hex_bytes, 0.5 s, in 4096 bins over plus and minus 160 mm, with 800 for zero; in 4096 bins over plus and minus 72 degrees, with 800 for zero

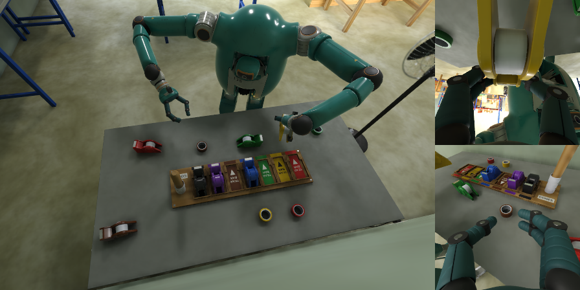R -143 737 579, 57 50 -65, -75 0 -66, 36, tips 0 -27 145, 12 26 146, -12 27 147. L 346 740 574, 13 73 67, -98 1 18, 38, tips 0 28 145, 12 -28 147, -12 -28 146. Base. Camera 879, 2 87 50, 100 -3 0

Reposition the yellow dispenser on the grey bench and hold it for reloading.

800800800800800800B65800800800800800800800800800800800800800800800CFC8008008008008008008008008007E093F859
